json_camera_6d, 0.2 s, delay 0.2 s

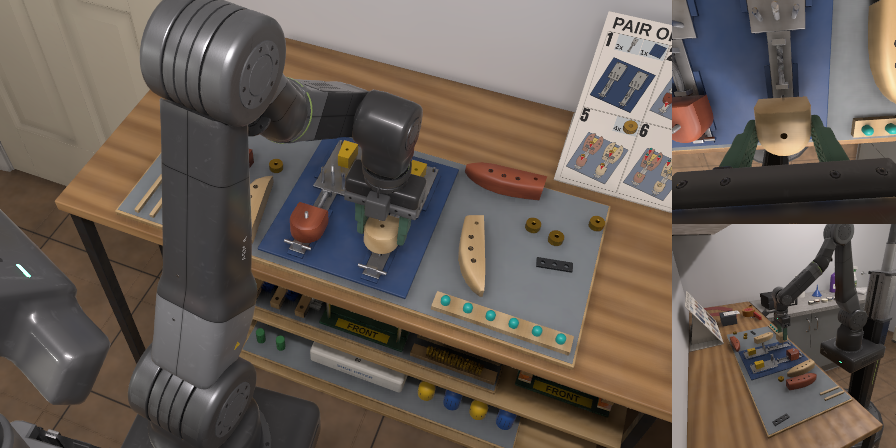R 72 10 1152, 0 63 77, 93 28 -23, 55. Base. Camera 993, 0 -63 -78
{"arm": {"position": [0.072, 0.010, 1.152], "rotation": [0.364, -0.722, 0.589, 0.931, 0.281, -0.231], "gripper": 0.055}, "base": [0.000, 0.000, 0.000]}

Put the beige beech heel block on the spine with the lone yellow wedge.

{"arm": {"position": [0.072, 0.016, 1.160], "rotation": [0.364, -0.722, 0.589, 0.931, 0.282, -0.231], "gripper": 0.045}, "base": [0.000, 0.000, 0.000]}
